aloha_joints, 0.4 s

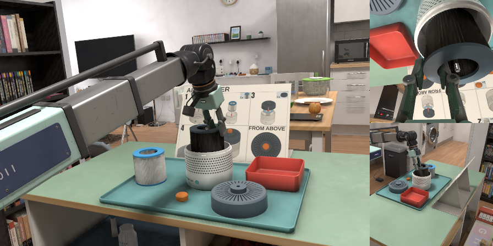R joints 11 103 132 142 0 -82 0, 832 -155 177, 35 -7 -93, 19 98 0, 23. Torso joints 531. Camera -44 -493 405, 87 44 -21, 43 -90 -8
[0.195, 1.801, 0.132, 0.142, 0.000, -1.433, -0.006, 0.24, 0.531]

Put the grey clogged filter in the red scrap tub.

[0.195, 1.937, 0.148, 0.158, -0.005, -1.568, 0.006, 0.00, 0.532]
